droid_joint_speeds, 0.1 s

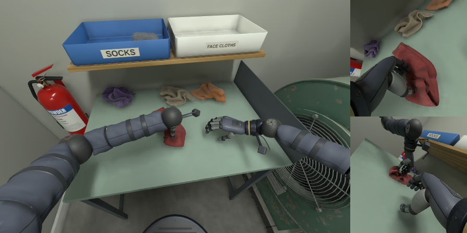R joints 43 62 -68 96 -39 35 92, 497 -178 853, 16 47 -87, 28 82 50, 56, tips 15 11 124, 21 82 125, 4 82 125, -12 83 122, -27 85 109. L joints 55 17 -75 95 26 -96 87, 531 24 830, -10 -3 -99, -94 -31 10, 49, tips 15 -15 125, 21 -79 125, 4 -79 125, -12 -79 121, -27 -81 109. Torso joints 691. Base. Head 0 49. Camera 128 0 1400, 66 0 -75, 0 -100 0

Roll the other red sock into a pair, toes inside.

[0.00, 0.00, 0.00, 0.00, 0.00, 0.00, 0.00, 0.42, 0.000, 0.000, 0.000, 0.000, 0.000, 0.000, 0.000, 0.000, 0.000, 0.000, 0.000, 0.000, 0.000, 0.000, 0.000, 0.00, 0.02, -0.02, 0.00, -0.08, 0.05, 0.02, 0.49, 0.000, 0.000, 0.000, 0.000, 0.000, 0.000, 0.000, 0.000, 0.000, 0.000, 0.000, 0.000, 0.000, 0.000, 0.000, 0.000, 0.000, 0.000, 0.00, 0.00, 0.00]
